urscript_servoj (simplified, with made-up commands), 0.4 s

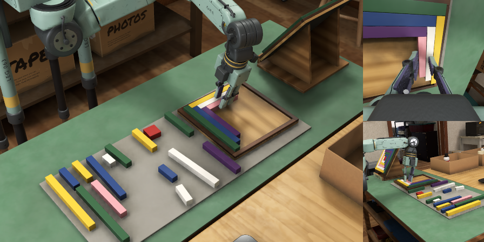R joints -79 106 91 95 -109 -102 77, 619 273 846, -25 1 -97, -97 5 25, 24. Torso joints 569. Base. Camera 1419 -580 1769, -57 50 -66, 66 75 0
servoj([-1.3823, 1.8538, 1.5843, 1.6589, -1.9072, -1.7843, 1.3463])
rq_move(204)
set_torso([0.569])
set_base([0.000, 0.000, 0.0000])

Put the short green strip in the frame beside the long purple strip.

servoj([-1.3592, 1.8632, 1.5706, 1.6193, -1.9186, -1.8089, 1.3517])
